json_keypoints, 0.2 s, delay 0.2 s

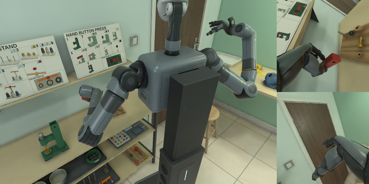R 315 -502 637, 78 46 -42, 59 -75 29, 96, tips 17 -13 122, 29 106 123, 6 107 125, -18 107 121. L 533 327 215, 44 26 -86, -76 62 -20, 5, tips 16 -31 123, 25 -60 125, 6 -45 63, -14 -43 56. Base. Camera -571 483 946, 75 -38 -54, -46 -89 -1
{"right": {"points": [221.4, -556.7, 687.3, 280.9, -458.2, 620.1, 349.9, -545.1, 654.0], "thumb": [16.8, -12.7, 121.9], "index": [29.1, 105.9, 123.5], "middle": [5.6, 107.0, 124.6], "ring": [-18.0, 106.8, 121.1]}, "left": {"points": [480.8, 295.4, 318.0, 523.8, 334.7, 212.4, 542.6, 319.3, 217.2], "thumb": [15.6, -31.4, 122.9], "index": [24.7, -60.2, 124.7], "middle": [5.6, -45.3, 63.3], "ring": [-13.6, -43.0, 56.1]}, "base": [0.0, 0.0, 0.000]}

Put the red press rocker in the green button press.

{"right": {"points": [221.0, -557.1, 687.2, 280.6, -458.7, 620.0, 349.5, -545.6, 653.8]}, "left": {"points": [429.8, 352.3, 348.8, 460.4, 401.6, 243.3, 478.7, 394.4, 247.1], "thumb": [20.7, -54.1, 114.8], "index": [22.8, -38.0, 114.9], "middle": [5.6, -45.3, 63.2], "ring": [-13.4, -42.6, 56.5]}}
